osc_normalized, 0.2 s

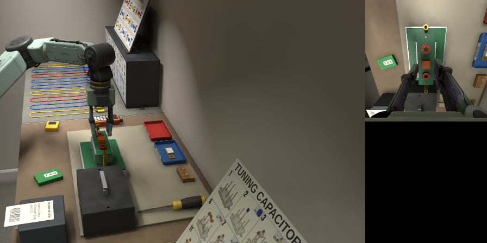R 610 35 148, -1 0 -100, 100 -1 -1, 36. Base. Camera 473 -1078 750, 31 84 -45, 95 -31 7

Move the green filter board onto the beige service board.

[0.001, -0.003, -0.087, -0.004, 0.001, 0.015, 0.40, 0.000, 0.000, 0.000]
